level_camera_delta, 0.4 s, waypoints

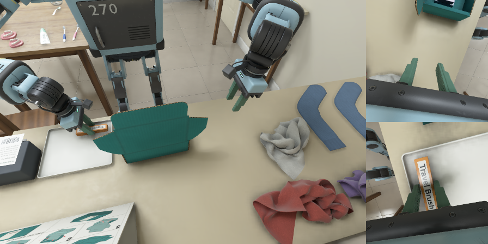R -343 604 411, 25 97 5, 23 0 -97, 29. L 170 434 404, -17 99 -2, -23 -2 97, 40. Base. Camera 627, 2 80 60, 100 -2 0

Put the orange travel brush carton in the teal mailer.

R500496500500501500493 B500500500
